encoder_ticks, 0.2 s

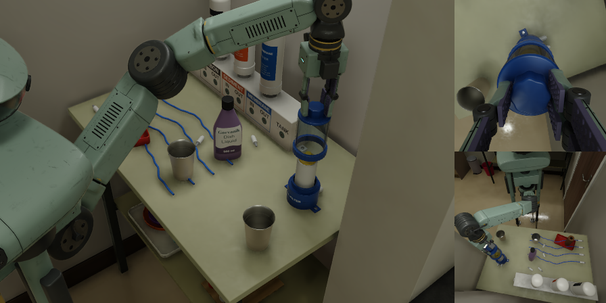R joints -1 123 85 54 64 112 -107, 719 -299 288, 0 0 -100, 73 -68 0, 36. Torso joints 586. Base. Camera -130 -639 963, 62 41 -67, 56 -83 0
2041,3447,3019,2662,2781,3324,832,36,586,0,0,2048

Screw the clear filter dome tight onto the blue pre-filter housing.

2034,3445,3019,2675,2779,3317,816,0,586,0,0,2048
